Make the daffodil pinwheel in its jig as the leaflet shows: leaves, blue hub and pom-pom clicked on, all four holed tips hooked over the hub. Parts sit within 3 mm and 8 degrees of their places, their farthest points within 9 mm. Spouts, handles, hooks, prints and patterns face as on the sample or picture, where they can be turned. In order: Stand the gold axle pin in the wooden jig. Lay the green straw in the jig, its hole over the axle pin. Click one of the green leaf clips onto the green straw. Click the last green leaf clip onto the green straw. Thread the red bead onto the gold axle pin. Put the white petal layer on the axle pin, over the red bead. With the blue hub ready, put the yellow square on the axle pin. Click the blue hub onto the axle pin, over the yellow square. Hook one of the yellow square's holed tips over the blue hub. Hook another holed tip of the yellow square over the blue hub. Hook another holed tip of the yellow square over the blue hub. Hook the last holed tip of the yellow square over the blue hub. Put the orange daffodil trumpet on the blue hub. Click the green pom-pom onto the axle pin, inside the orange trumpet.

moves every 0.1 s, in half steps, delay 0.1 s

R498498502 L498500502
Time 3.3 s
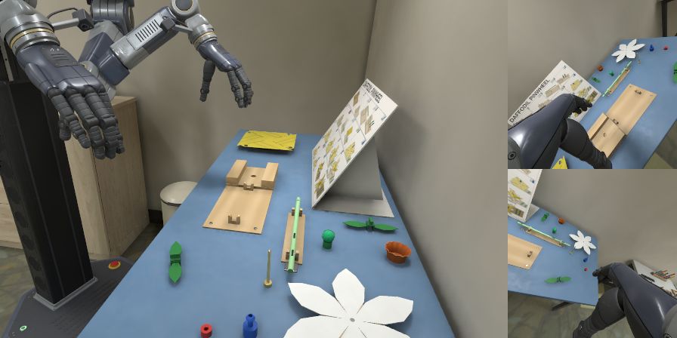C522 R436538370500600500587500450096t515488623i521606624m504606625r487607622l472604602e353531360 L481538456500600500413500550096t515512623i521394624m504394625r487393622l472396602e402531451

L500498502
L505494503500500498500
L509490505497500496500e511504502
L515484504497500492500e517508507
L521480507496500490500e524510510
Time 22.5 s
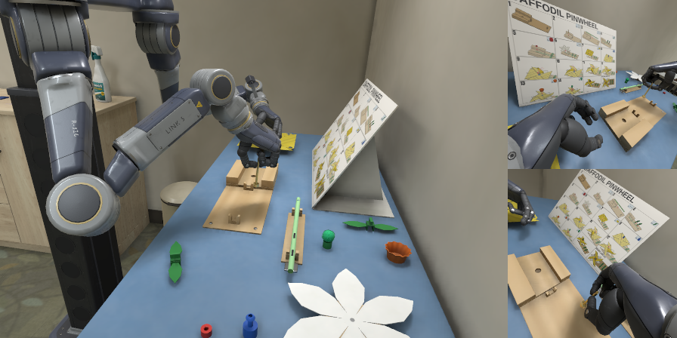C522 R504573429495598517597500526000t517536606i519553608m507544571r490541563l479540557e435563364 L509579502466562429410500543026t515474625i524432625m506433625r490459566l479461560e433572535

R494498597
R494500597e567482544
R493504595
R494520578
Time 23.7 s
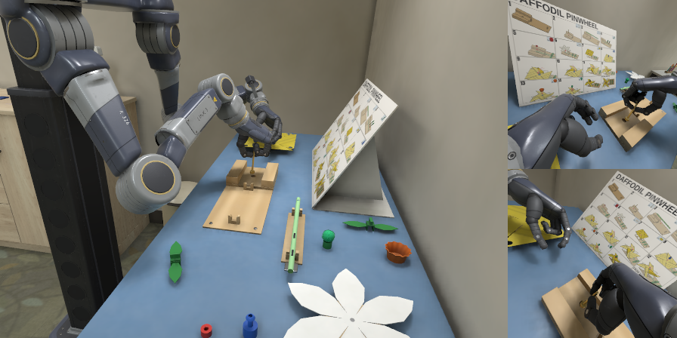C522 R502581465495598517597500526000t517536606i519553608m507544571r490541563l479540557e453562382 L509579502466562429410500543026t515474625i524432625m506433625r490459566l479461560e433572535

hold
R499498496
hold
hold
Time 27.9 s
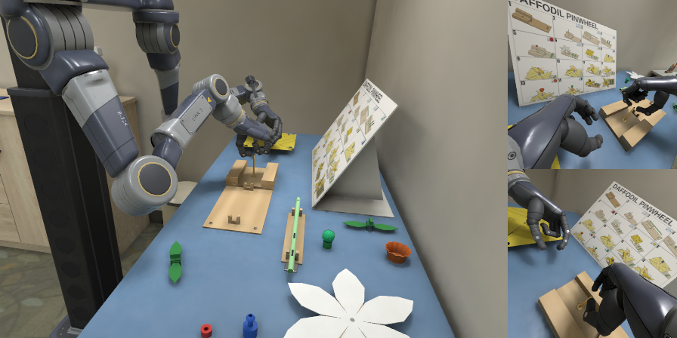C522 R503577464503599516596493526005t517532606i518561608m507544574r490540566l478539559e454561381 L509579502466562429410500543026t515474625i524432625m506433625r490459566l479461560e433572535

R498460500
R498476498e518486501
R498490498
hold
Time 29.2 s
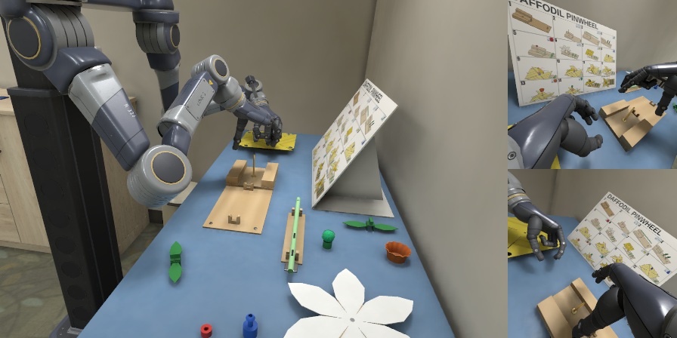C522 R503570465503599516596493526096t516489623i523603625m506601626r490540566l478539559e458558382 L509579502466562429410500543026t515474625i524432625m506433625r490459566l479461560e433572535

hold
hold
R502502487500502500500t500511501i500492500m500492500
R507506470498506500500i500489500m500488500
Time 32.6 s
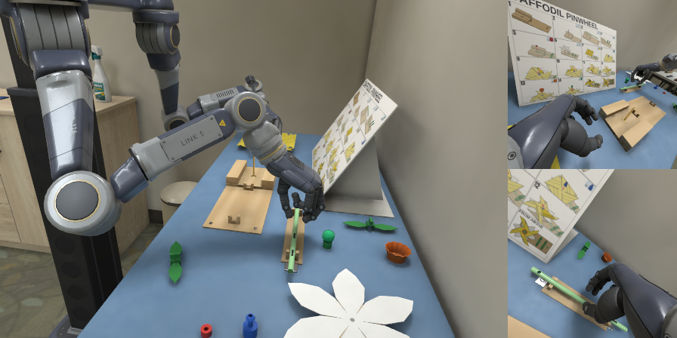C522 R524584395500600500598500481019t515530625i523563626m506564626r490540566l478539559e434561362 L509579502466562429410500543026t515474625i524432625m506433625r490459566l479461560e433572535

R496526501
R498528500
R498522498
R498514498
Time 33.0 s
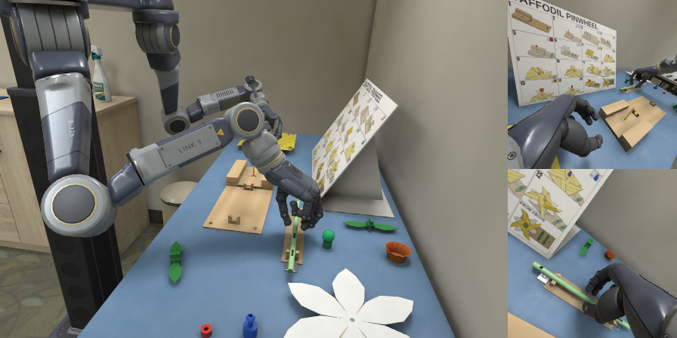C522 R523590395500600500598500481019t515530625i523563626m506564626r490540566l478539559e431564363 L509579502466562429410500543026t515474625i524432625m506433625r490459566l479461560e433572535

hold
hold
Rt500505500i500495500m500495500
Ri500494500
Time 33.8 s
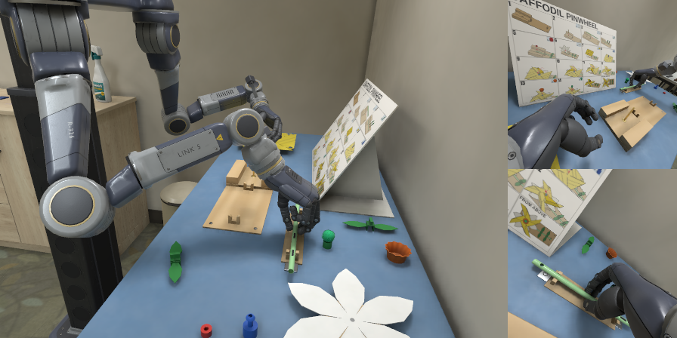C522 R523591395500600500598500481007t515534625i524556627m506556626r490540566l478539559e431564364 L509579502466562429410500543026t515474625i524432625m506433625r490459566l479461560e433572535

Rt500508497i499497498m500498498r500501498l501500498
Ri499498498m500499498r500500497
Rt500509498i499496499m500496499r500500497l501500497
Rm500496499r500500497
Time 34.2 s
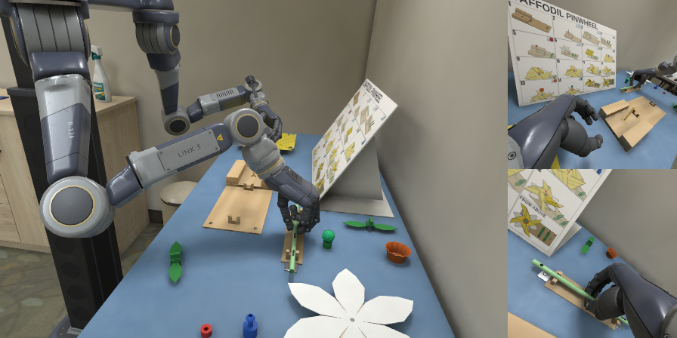C522 R523591395500600500598500481005t515537624i524556626m506556626r490540563l479540557e431564364 L509579502466562429410500543026t515474625i524432625m506433625r490459566l479461560e433572535

Rt501507498r500500497l500500498
hold
Rr500501498l500501498
R498498500
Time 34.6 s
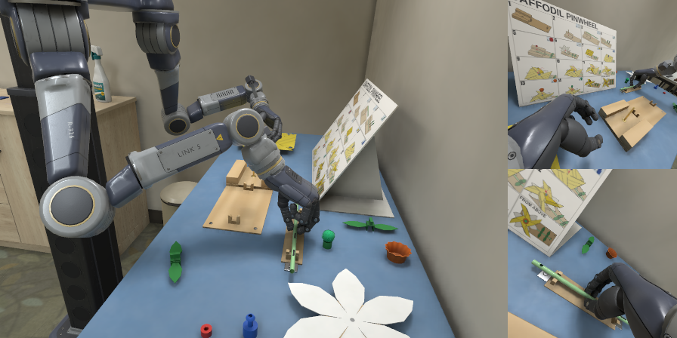C522 R523591395500600500598500481004t515537625i524556626m507556626r490540561l479540555e431564364 L509579502466562429410500543026t515474625i524432625m506433625r490459566l479461560e433572535

R498490500
R498480500
R498462500e522482486
R496444501e529476480
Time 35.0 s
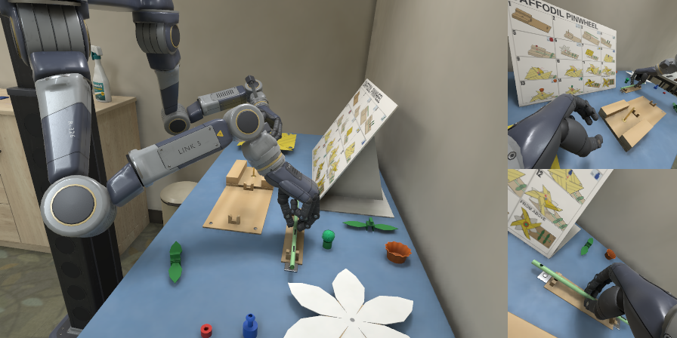C522 R523588395500600500598500481004t515537624i524556626m507556626r491541560l479541554e432563363 L509579502466562429410500543026t515474625i524432625m506433625r490459566l479461560e433572535

R487432517e534476487
R474432537
R462450558
R453472574
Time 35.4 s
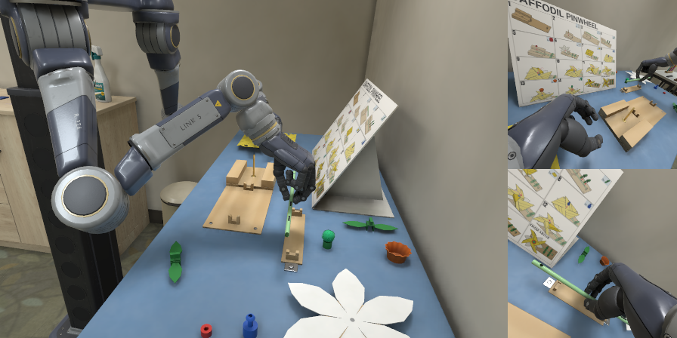C522 R519574401501600500598499481004t515537624i524556626m507556626r491541560l479541554e438559360 L509579502466562429410500543026t515474625i524432625m506433625r490459566l479461560e433572535

R448490581
R448498581e526504530
R448502581e531502533
R448502581e532504539
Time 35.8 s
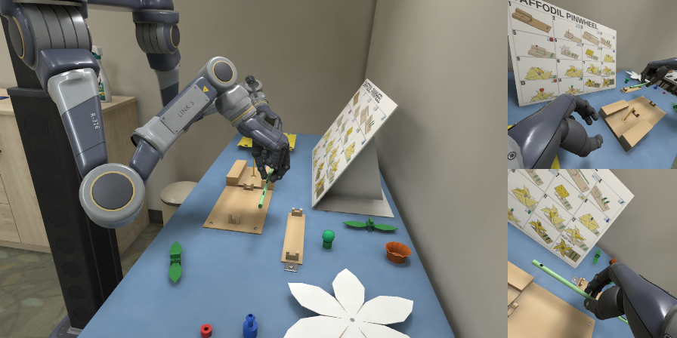C522 R508572419501600500598499481004t515537624i524556626m507556626r490541560l479541554e443560366 L509579502466562429410500543026t515474625i524432625m506433625r490459566l479461560e433572535

R451502574
R457500565
R470500546
R480502526500502502500
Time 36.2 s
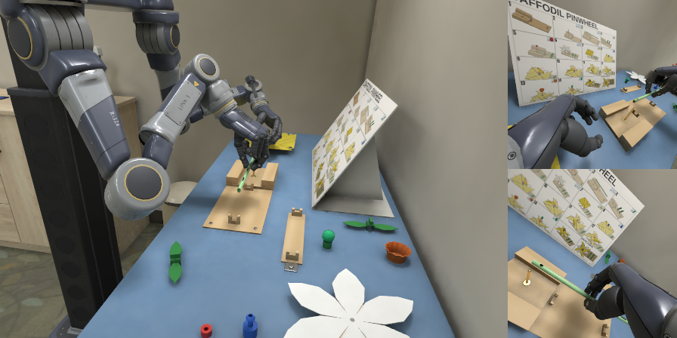C522 R498572435501600500598499481004t515537624i524556626m507556626r491541560l479541554e450561375 L509579502466562429410500543026t515474625i524432625m506433625r490459566l479461560e433572535

R490500510
hold
hold
hold
Rt502507498i499495498m499496497r499501499
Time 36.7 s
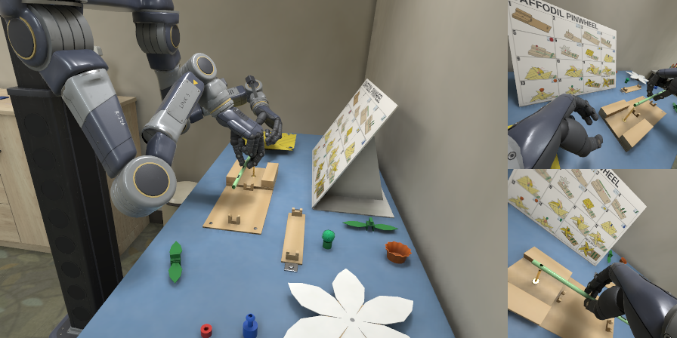C522 R497572437500600500598500480004t515537624i524556626m507556626r491541560l479541554e451561378 L509579502466562429410500543026t515474625i524432625m506433625r490459566l479461560e433572535

hold
hold
hold
Rt501507498m500497499
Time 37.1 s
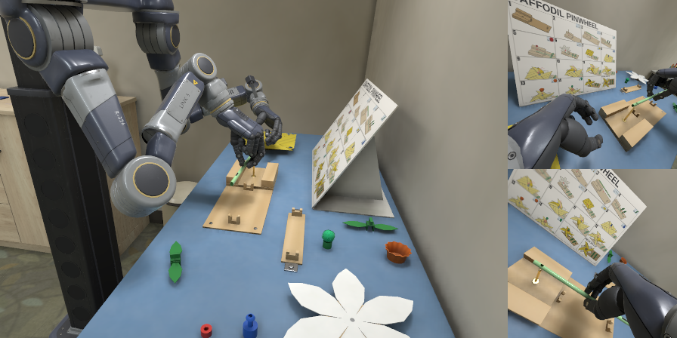C522 R497572437500600500598500480004t516536625i523555626m506555625r490542559l479541554e451561378 L509579502466562429410500543026t515474625i524432625m506433625r490459566l479461560e433572535

hold
hold
R498504498502498498500
R498508498503496495500
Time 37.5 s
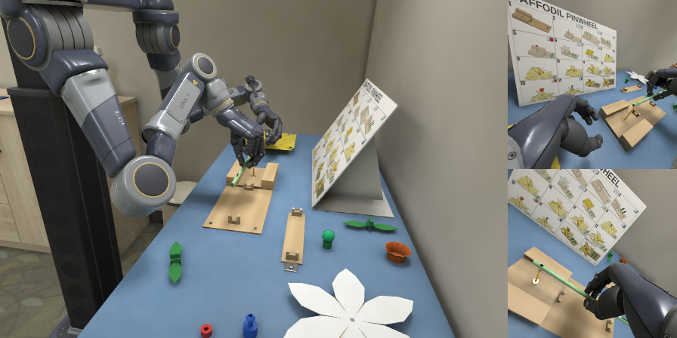C522 R497572437500600500598500480004t516536625i523555626m506555625r490542559l479541554e451561378 L509579502466562429410500543026t515474625i524432625m506433625r490459566l479461560e433572535

R497508496505496495500
R497508496505498495500
hold
R498500500502500498500
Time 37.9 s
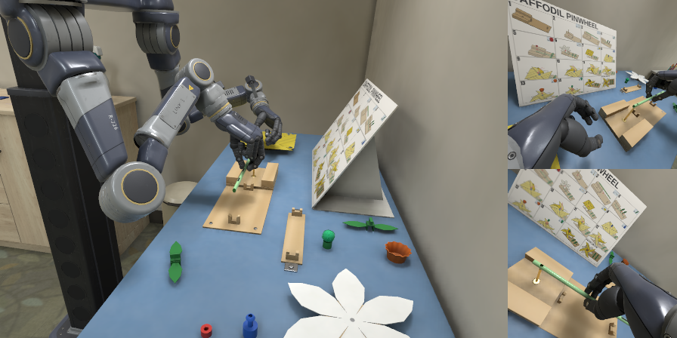C522 R497574437503600503598497483004t516536625i523555626m506555625r490542559l479541554e446564376 L509579502466562429410500543026t515474625i524432625m506433625r490459566l479461560e433572535

hold
hold
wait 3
R498504498
R499508496
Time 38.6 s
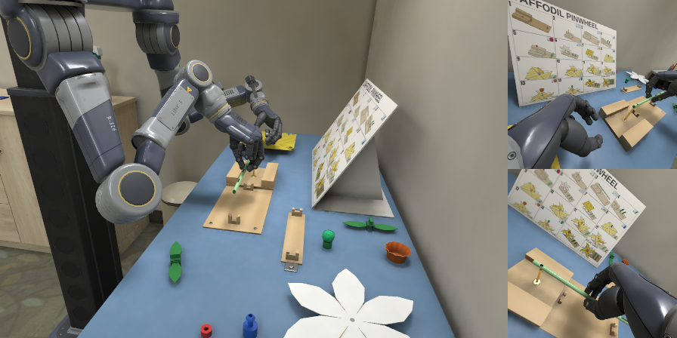C522 R497574437504600504598497483004t516536625i523555626m506555625r490542559l479541554e446564376 L509579502466562429410500543026t515474625i524432625m506433625r490459566l479461560e433572535

R500510498
R500510498
R498510498
R498512498
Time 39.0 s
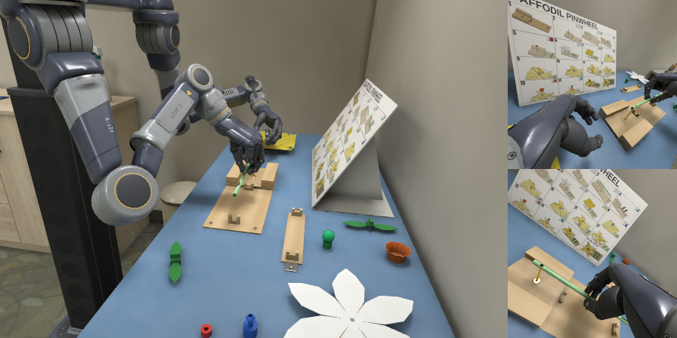C522 R497577436504600504598497483004t516536625i523555626m506555625r490542559l479541554e443565375 L509579502466562429410500543026t515474625i524432625m506433625r490459566l479461560e433572535

R498512500
R498508500t500507498m500498499e497498494
R498504498
hold
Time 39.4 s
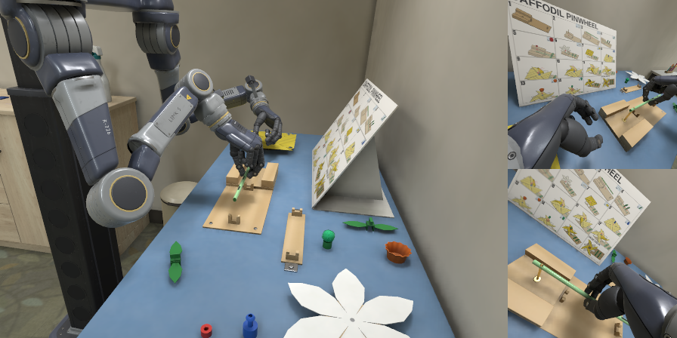C522 R497579437504600504598497483004t515536624i523555626m506556625r490542559l479541554e442565374 L509579502466562429410500543026t515474625i524432625m506433625r490459566l479461560e433572535

hold
hold
hold
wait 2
R498510500
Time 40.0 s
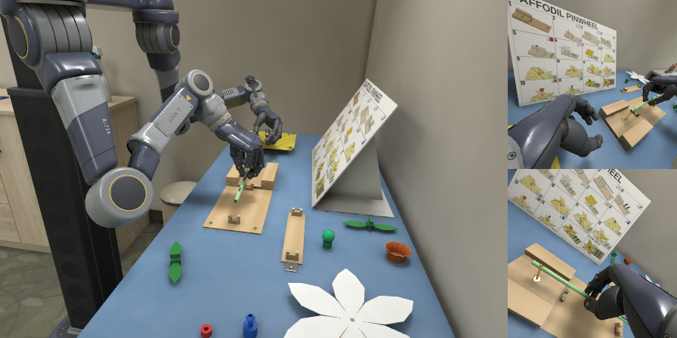C522 R497579436504600504598497483004t515536624i523555626m506556625r490542559l479541554e442565374 L509579502466562429410500543026t515474625i524432625m506433625r490459566l479461560e433572535

R498520500498502502500
R498528500
R498530500498502500500
R496528499496504501500
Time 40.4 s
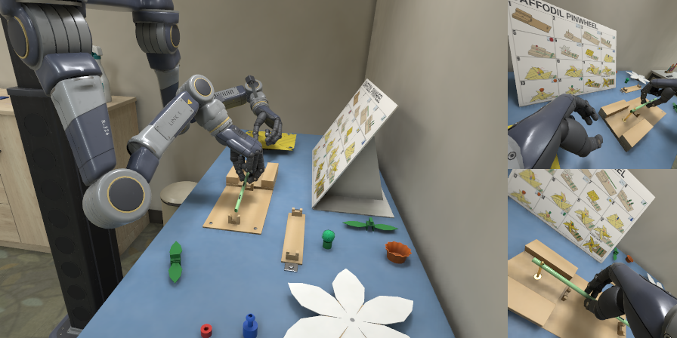C522 R497584437503600503598498481004t515536624i523555626m506556625r490542559l479541554e439567375 L509579502466562429410500543026t515474625i524432625m506433625r490459566l479461560e433572535

R496522499
R498512500
hold
R498500498
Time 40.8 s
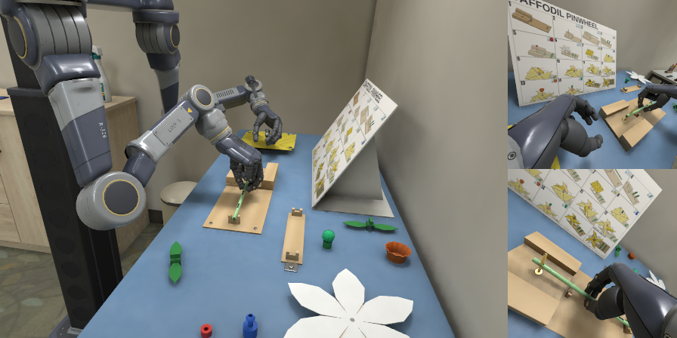C522 R497588437502600501598498480004t515536624i523555626m506556625r490542559l479541554e438567375 L509579502466562429410500543026t515474625i524432625m506433625r490459566l479461560e433572535

hold
hold
hold
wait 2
R500498500501500504500
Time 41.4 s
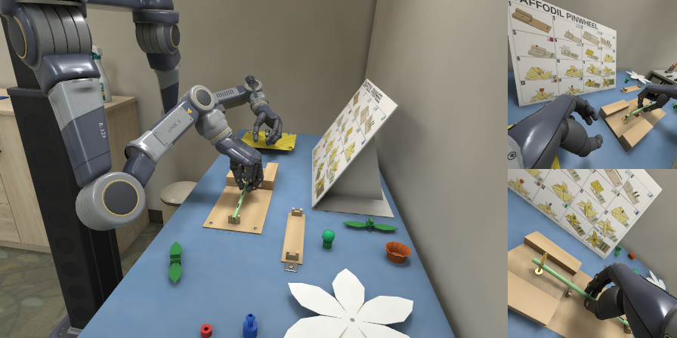C522 R497588437502600501598498480004t515536624i523555626m506556625r490542559l479541554e438567375 L509579502466562429410500543026t515474625i524432625m506433625r490459566l479461560e433572535

R500498500501500508500
R500500500500500508500
R500500500496500509500
R500500500495500505500
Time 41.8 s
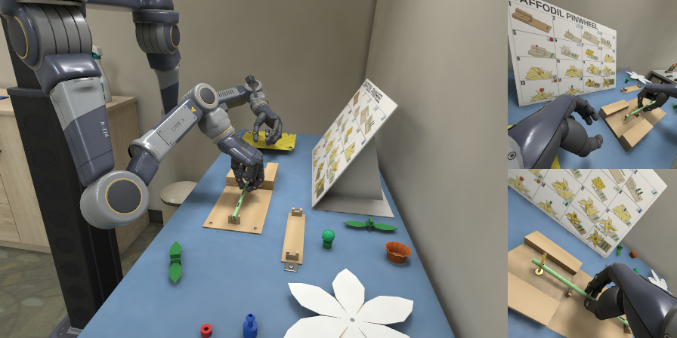C522 R497588437497600501598503480004t515536624i523555626m506556625r490542559l479541554e441567376 L509579502466562429410500543026t515474625i524432625m506433625r490459566l479461560e433572535

R498500500494500501500
R498500500494502501500
R498500500494502501500
R498498500496500501500
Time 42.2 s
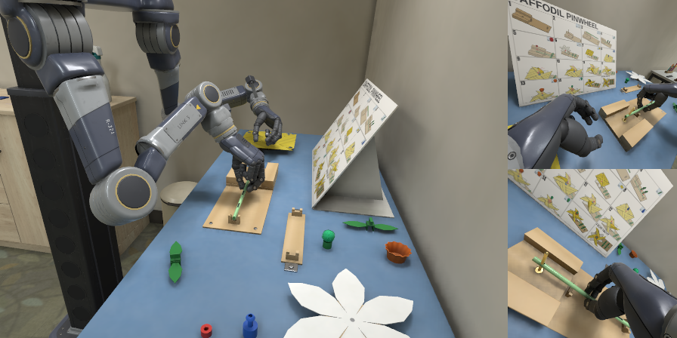C522 R497589437495600497598504479004t515536624i523555626m506556625r490542559l479541554e444566378 L509579502466562429410500543026t515474625i524432625m506433625r490459566l479461560e433572535

hold
hold
R500500498
hold
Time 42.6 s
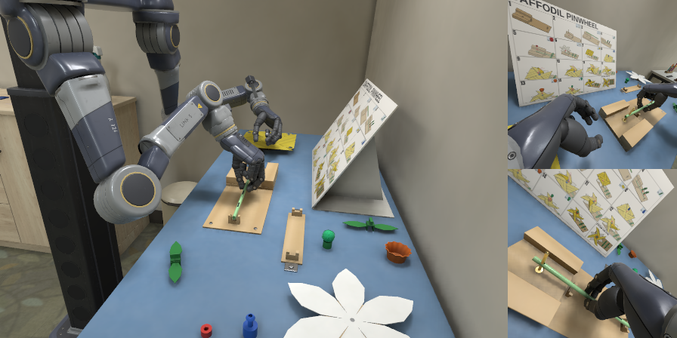C522 R497588437495600495598504479004t515536624i523555626m506556625r490542559l479541554e444566378 L509579502466562429410500543026t515474625i524432625m506433625r490459566l479461560e433572535

hold
hold
hold
R498500500496500501500
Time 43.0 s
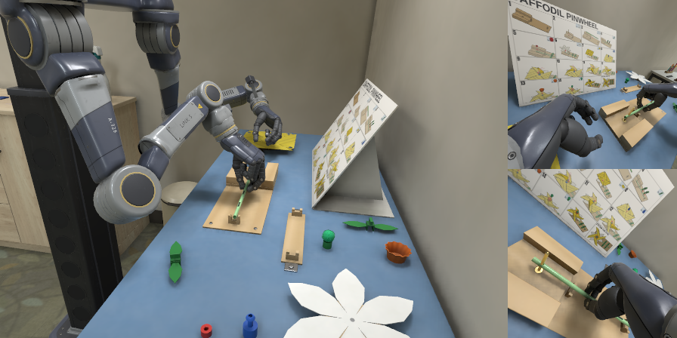C522 R497588437495600495598504479004t515536624i523555626m506556625r490542559l479541554e444566378 L509579502466562429410500543026t515474625i524432625m506433625r490459566l479461560e433572535

R496500501493500503500
R498500500493500503500
R498504500494500503500
R498506500
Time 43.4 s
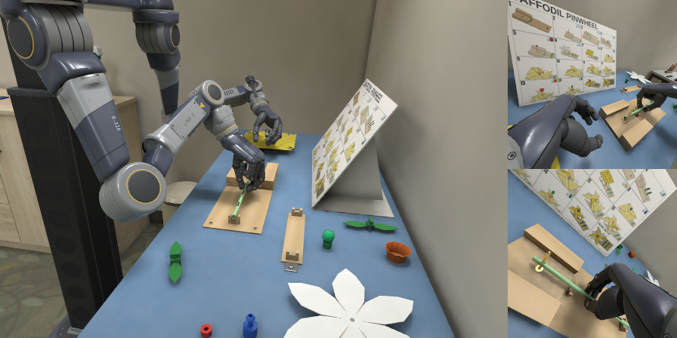C522 R497589437493599491598505479004t515536624i523555626m506556625r490542559l479541554e447565379 L509579502466562429410500543026t515474625i524432625m506433625r490459566l479461560e433572535

R498506498498502500500
R498504498
hold
hold
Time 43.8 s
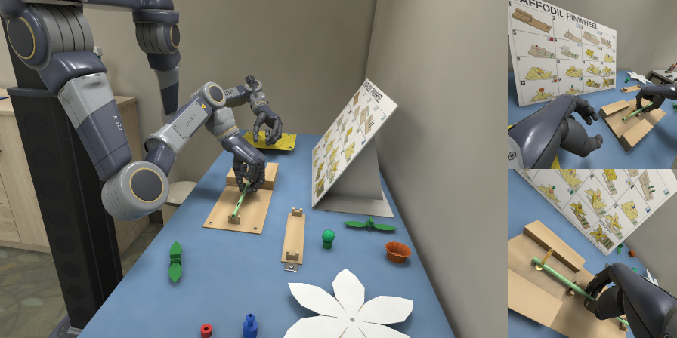C522 R497590437492599489597506478004t515536624i523555626m506556625r490542559l479541554e447565380 L509579502466562429410500543026t515474625i524432625m506433625r490459566l479461560e433572535

Rt502507498
hold
hold
hold
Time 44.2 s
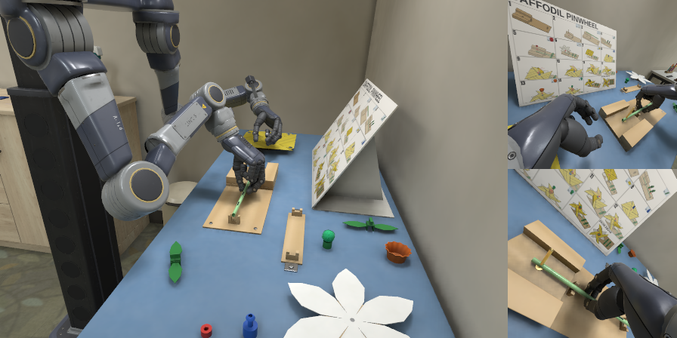C522 R497590437492599489597506478004t515536624i523555626m506556625r490542559l479541554e447565380 L509579502466562429410500543026t515474625i524432625m506433625r490459566l479461560e433572535

R498504498502500500500
R498508498504500499500e492502491
R498508498506500499500
R497506496t501506499i500497499m500498500
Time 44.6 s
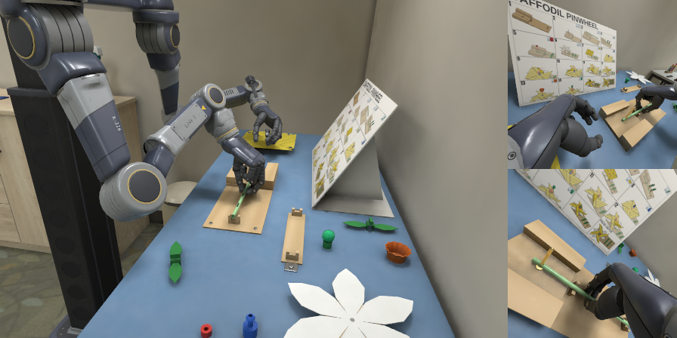C522 R497591437492599491597506478004t516536625i523555626m506556625r490542559l479541554e446565379 L509579502466562429410500543026t515474625i524432625m506433625r490459566l479461560e433572535

R498504498502500498500t500502500i500499500m500499500
Rt500499500i500501500m500501500
R498500498t500498500i499502500m500502500
Rt500497500i500503500m500504500
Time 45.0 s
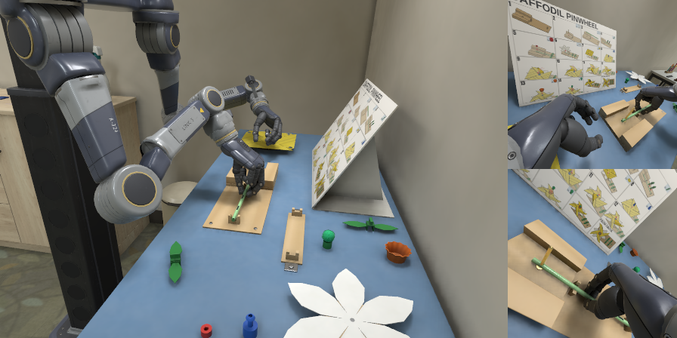C522 R497592437493599493597505478006t515535625i524556626m506557626r490542559l479541554e444566378 L509579502466562429410500543026t515474625i524432625m506433625r490459566l479461560e433572535

R498498498t500496500i500504500m500505500
Rt500496500i500507500m500505500r500500502l500500502
hold
Rm500502500
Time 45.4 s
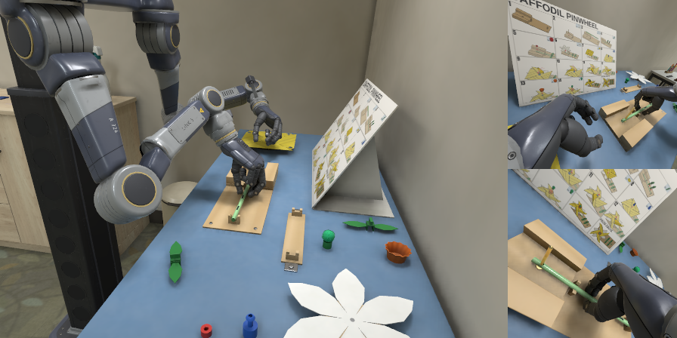C522 R497592437493599493597505478015t515531625i524561626m506562626r490542560l478541554e444566378 L509579502466562429410500543026t515474625i524432625m506433625r490459566l479461560e433572535

Rr500500502l500500502
R500498498
R500488500r500500502l500500502
R500476500r500500502
